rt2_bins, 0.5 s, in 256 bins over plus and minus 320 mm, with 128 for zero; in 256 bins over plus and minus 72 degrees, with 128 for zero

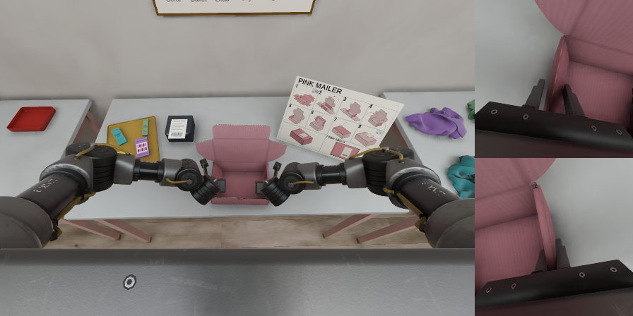R 465 -124 25, 48 -1 -88, -2 -100 0, 9. L 468 96 49, 50 -2 -86, -2 -100 1, 37. Base. Head 0 59. Camera 114 0 830, 52 0 -86, 0 -100 0

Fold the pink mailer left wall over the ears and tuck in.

0 128 128 128 128 128 128 235 128 128 124 128 129 128 234 128 128 128 128 128
